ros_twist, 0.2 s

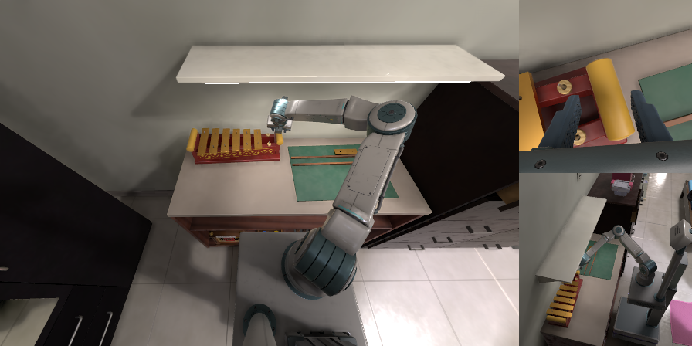R 680 53 172, 50 -9 -86, -17 -98 0, 49. Base. Camera -5 150 776, 57 0 -82, 1 -100 0

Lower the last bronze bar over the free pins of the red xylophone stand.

twist: {linear: {x: -0.001, y: -0.198, z: -0.001}, angular: {x: 0.01, y: -0.01, z: -0.69}}
gripper: {position: 0.049}
cmd_vel: {linear: {x: 0.000, y: 0.000}, angular: {z: 0.00}}
